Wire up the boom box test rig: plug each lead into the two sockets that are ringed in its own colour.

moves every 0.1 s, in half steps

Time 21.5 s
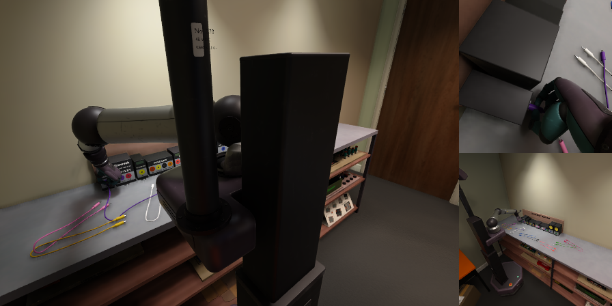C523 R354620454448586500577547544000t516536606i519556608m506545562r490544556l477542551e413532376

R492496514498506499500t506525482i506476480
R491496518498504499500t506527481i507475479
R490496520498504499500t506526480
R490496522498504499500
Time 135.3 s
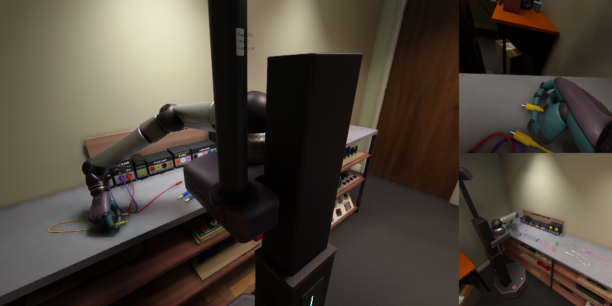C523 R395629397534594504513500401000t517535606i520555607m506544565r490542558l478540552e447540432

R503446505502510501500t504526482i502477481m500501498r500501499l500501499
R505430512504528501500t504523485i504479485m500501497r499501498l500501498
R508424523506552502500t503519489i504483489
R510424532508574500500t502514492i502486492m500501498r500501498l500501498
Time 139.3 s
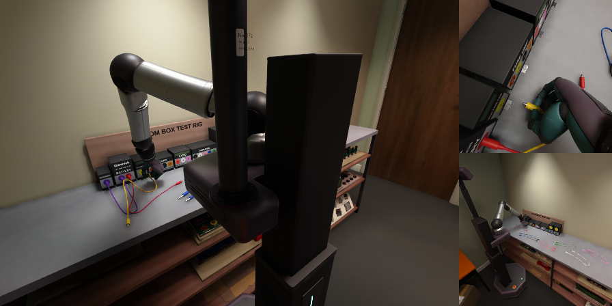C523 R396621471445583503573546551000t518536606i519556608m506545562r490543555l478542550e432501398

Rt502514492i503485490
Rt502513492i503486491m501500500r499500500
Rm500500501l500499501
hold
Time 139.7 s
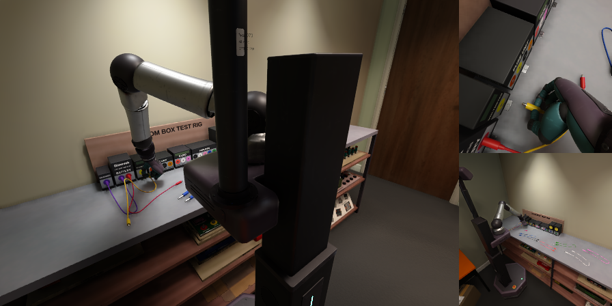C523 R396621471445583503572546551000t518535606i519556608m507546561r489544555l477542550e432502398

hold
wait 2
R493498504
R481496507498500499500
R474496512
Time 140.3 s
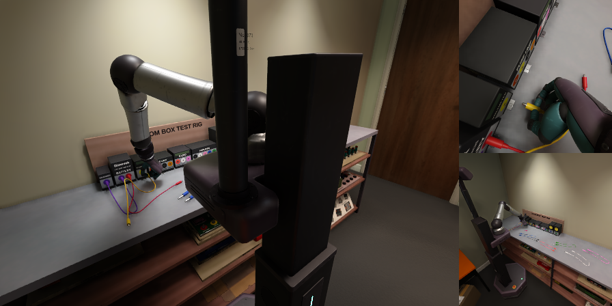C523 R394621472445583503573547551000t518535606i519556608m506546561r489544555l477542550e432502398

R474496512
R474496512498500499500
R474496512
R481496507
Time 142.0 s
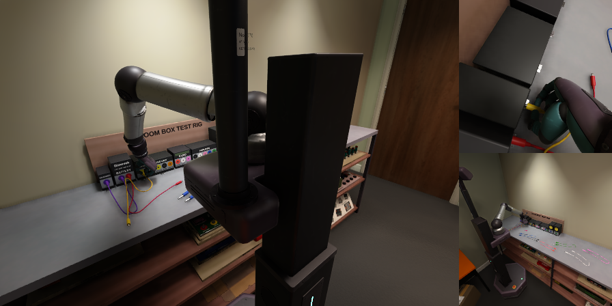C523 R387621476448585500576547545000t517536606i519556608m506545562r489543555l477542550e431509402

R492494512497510497500t504522486i505480484
R490496514498508499500t505524484i506477482l501500500
R490496516498506499500t506526482i506475479
R489496518t507528481i507475478
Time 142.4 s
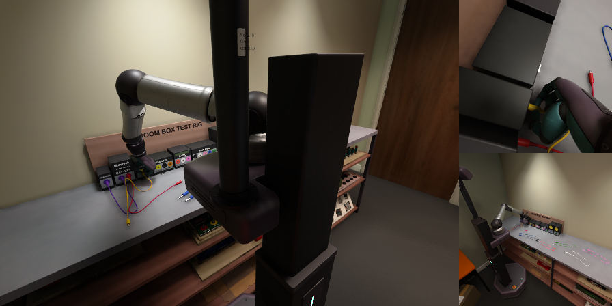C523 R386620477449586501579546541000t516536606i519556608m506545562r489543556l478542551e431511403

R488494522500504500500t506527480
R488494522500504500500t506527480
hold
R492496514499500502500
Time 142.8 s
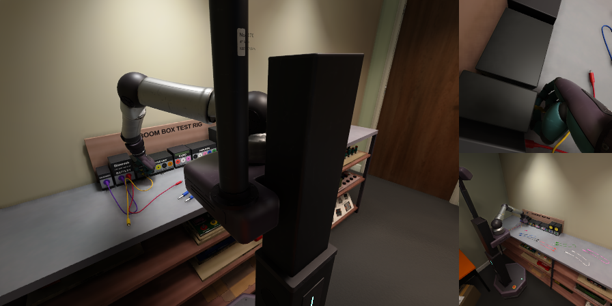C523 R385620478449586502580546539000t514537605i518557608m506545562r489543556l478542551e431513404

R500498506503490503500
R504500501507482506500
R506500500509480506500
R507500498507486506500
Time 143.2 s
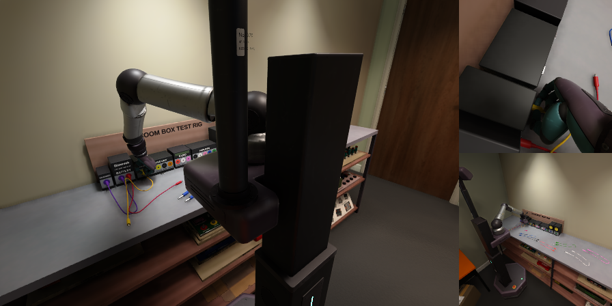C523 R385621478447585501575547547000t515537605i518556608m506545562r489543556l478542551e431511403

R507500498503492503500
hold
hold
hold
Rt502515491i503485491
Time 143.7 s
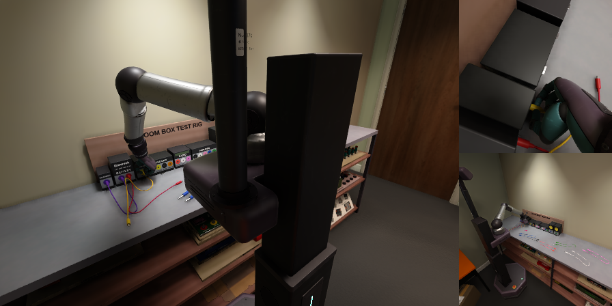C523 R385621478446584500573547549000t516537605i519556608m506545562r489543556l478542551e431509403

Rt499500500i500499500
Rt500498500i500502500
Rt500496500i499504500
Rt501493500i499508499m500499503r500499502l500499501
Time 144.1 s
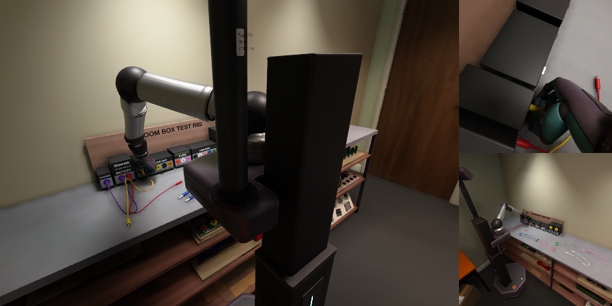C523 R386621478446584500574547549003t516534606i518559608m506545562r489543556l478542551e431509403

Rt501493500i499508499m500499507r500498506l501497503
Rt502496501i500504500m500499509r500499504l501499504
Rt501500500i500501500r501497504l501498504
Rm500500505r501498504l501499505
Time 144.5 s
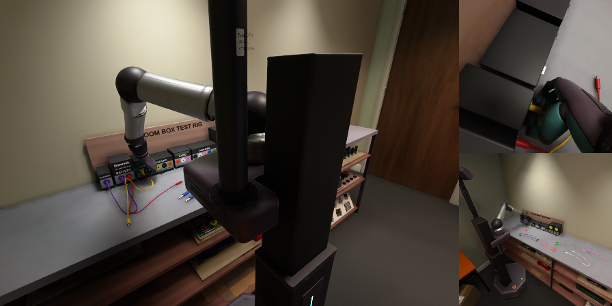C523 R386621478446584500573547549012t517528606i518565608m506543571r490541561l478540554e431509403

Rr500499505
R504492501l500501503
R510484503m500500501l500500502
R521466499502508499500r500500501l500500501
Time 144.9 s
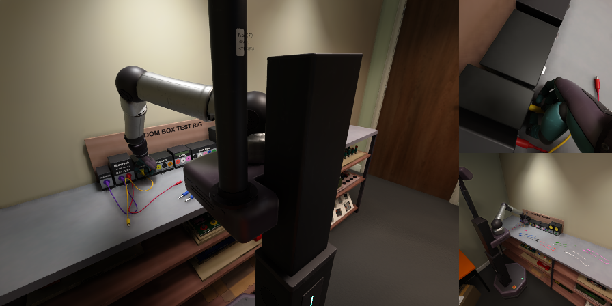C523 R386620478446584500573547549011t517529606i518565608m506543574r490540566l478539559e431509403

R536448491504520493500
R548436476508540488500
R558436460512560480500
R567448452511574474500
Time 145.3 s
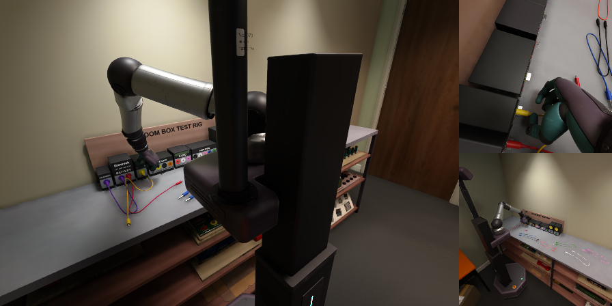C523 R393611476452587513584541536010t517529606i518565608m506543574r490540566l478539559e430504394

R576462450510582470500
R582478456507584467500
R590494460503584466500
R591508462499584466500
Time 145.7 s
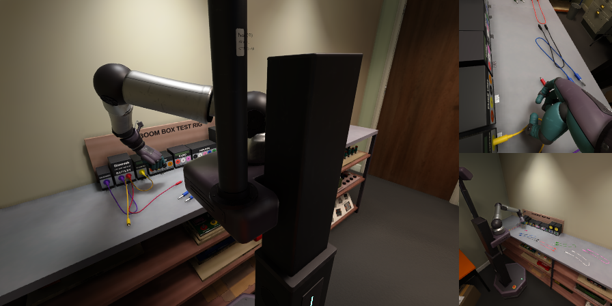C523 R407607469480592533597523494010t517529606i518565608m506543574r490540566l478539559e428509385

R593522463494584467500
R588538466492580469500
R581556470491574473500
R562566477491556481500e503576557
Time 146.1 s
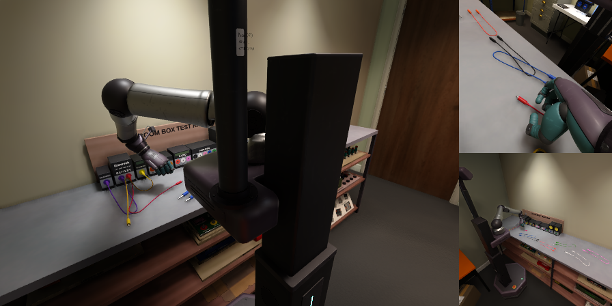C523 R423612463513594532586505449010t517529606i518565608m506543574r490540566l478539559e427518392

R539564488494534490500e502570538
R518546495e500554516
R507526498e498530506
R502510499500500500500e499514504
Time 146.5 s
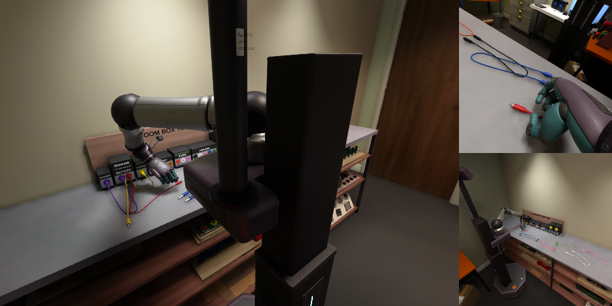C523 R428621461522594527578500437010t517529606i518565608m506543574r490540566l478539559e427527396

hold
hold
hold
R515508514
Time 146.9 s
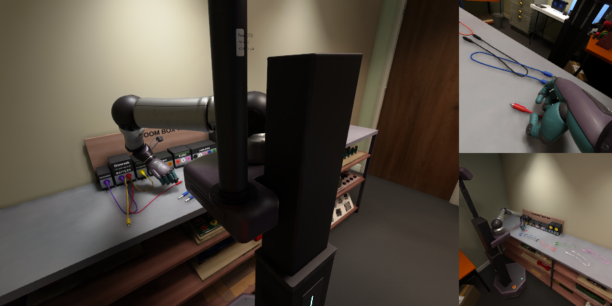C523 R427621461522594527578500437010t517529606i518565608m506543574r490540566l478539559e427528396

R526518528500498500500
R530530533
R526534528
R517536515
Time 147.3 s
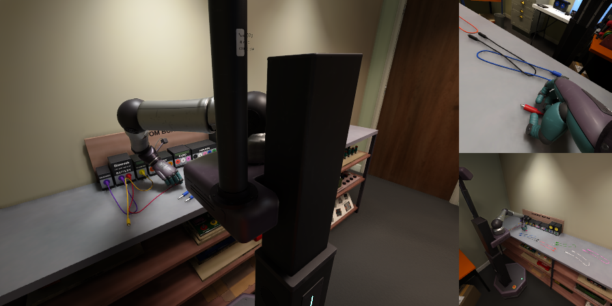C523 R432626466522594527578500438010t517529606i518565608m506543574r490540566l478539559e428531400

R509532506
R504522501
hold
hold
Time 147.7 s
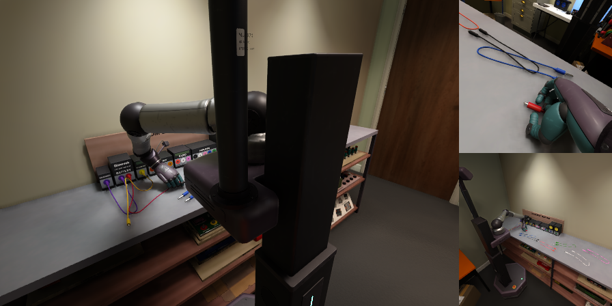C523 R432630467522594527578500438010t517529605i518565607m506543574r490540566l478539559e429534402

Ri500499500
Rt501500501
Ri500499501
Rt500504501i500496501
Ri500496501
Ri500495500
Rt500503500i501495500
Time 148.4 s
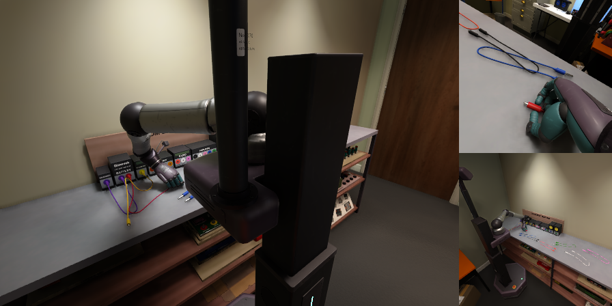C523 R432629467522594527578500438005t518532606i518561608m506543574r490540566l478539559e429534402

Ri501495500
Rt499498500i500495500
Rt500498500i499500500
Rt500501499i500499499m500500499r500500499l501500499
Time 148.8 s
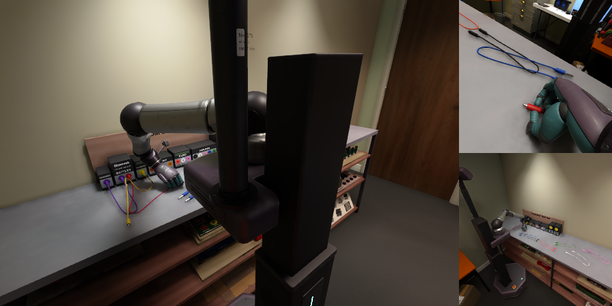C523 R432630467522594527578500438003t518532606i518557608m506543574r490540566l478539559e429534402

Rt500505498i500497498m500500497r500500497l501500497
R502502499t500505498i501496498
Rt500505498i501495498m500500497r500500497l501500497
Rt500505499m500500497r500500497l501501497
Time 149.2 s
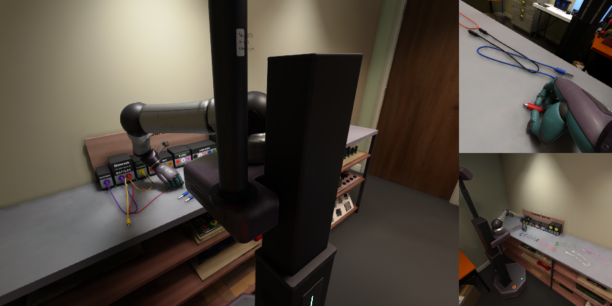C523 R432630467522594527578500438000t518535605i519557606m506543571r490540563l479539556e429534402

Rm500500497
Rm500500497r500500497l500500498
Ri501494498m500500497r500501497l500500498
hold
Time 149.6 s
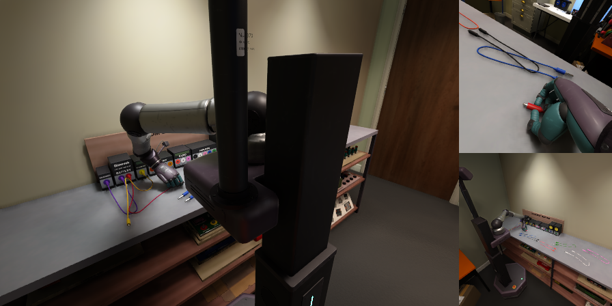C523 R432630467522594527578500438000t518535605i519557607m507544567r490540559l479539553e429534402

R502500499t500507497i501492497m500500497r500501498l500501499
R502492499t502516491i503484491m500501498r500501499
R502480499499498502500t503525483i505477483r500501499l500501500
R500458500501492502500t504525483m500501499l500501499
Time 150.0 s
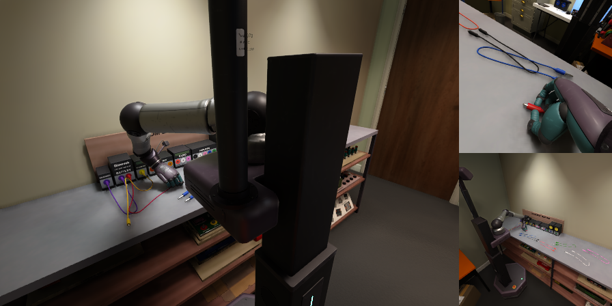C523 R432629467522594527578500438000t518535605i519556607m507544564r490541558l479540552e429533402

R496440501503482505500t503523486i505480486m500501498r500501498
R487430503507462512500t502518489i503483489m500500497l500501498
R476432504511440520500t502514492i503486492m500501497r499501498
R469438506512426526500t502513493i503487493m500501499l500501499
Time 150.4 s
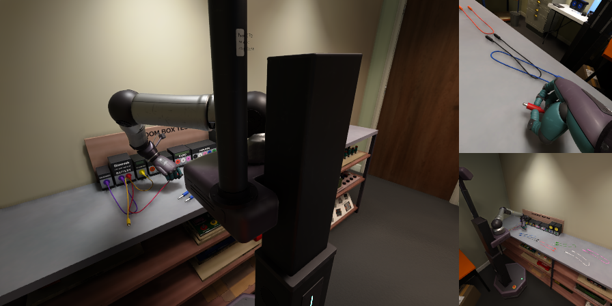C523 R429619467510594533588507453000t518536606i519556608m507545561r490542556l478542550e427522392

R467446508511420530500t502516490i503484490r499501499
R464454509506418531500t502519488i504482487m500500501r500501500
R462464510502418530500t503522486i505480485
R460476512500418531500t503524484i505478483l500500501
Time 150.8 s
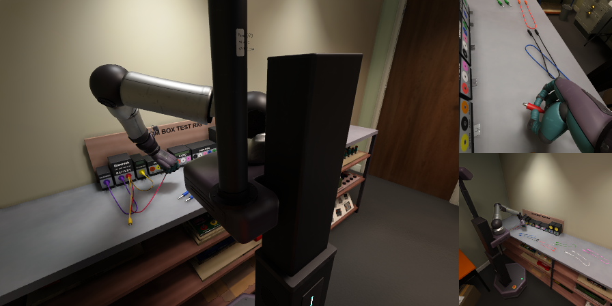C523 R422611469477591534597525499000t518536606i519556608m507546562r490543555l478542550e428506381

R455490515496418530500
R449508519492418529500
R441526526491422527500t504526481i506476480
R440544531492442521500t504527480i506475479
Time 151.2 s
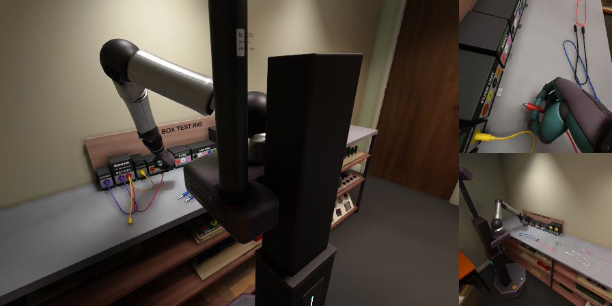C523 R412611471451586513582541540000t518536606i519556608m507546562r490543556l478542551e434493392

R443552534494464513500
R455550529496482507500
R467540522
R484524514
